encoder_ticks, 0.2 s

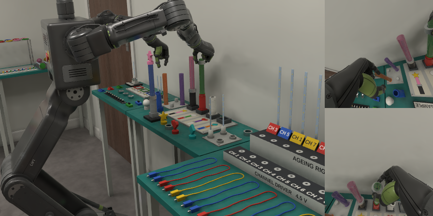R joints 107 20 -116 88 64 -36 108, 609 32 1012, 8 54 -84, 99 -12 1, 18, tips 15 23 124, 15 68 125, 7 45 63, -10 42 56, -22 42 51. L joints 96 46 -95 119 57 -96 103, 478 199 986, 0 0 -100, -86 -51 0, 20, tips 15 -22 124, 15 -72 125, 7 -44 74, -10 -40 66, -21 -39 60. Torso joints 415. Base. Camera -184 -1518 1352, 34 89 -31, 93 -37 -6
3267,2273,727,3044,2776,1642,3274,18,15,23,124,15,68,125,7,45,63,-10,42,56,-22,42,51,3136,2569,968,3407,2696,954,3218,20,15,-22,124,15,-72,125,7,-44,74,-10,-40,66,-21,-39,60,415,0,0,2048

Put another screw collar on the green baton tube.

3243,2268,715,3036,2750,1659,3294,3,16,37,121,17,56,122,7,45,63,-11,42,57,-21,41,52,3137,2568,968,3406,2696,954,3217,20,15,-22,124,16,-71,125,7,-44,74,-10,-41,66,-21,-39,60,415,0,0,2048
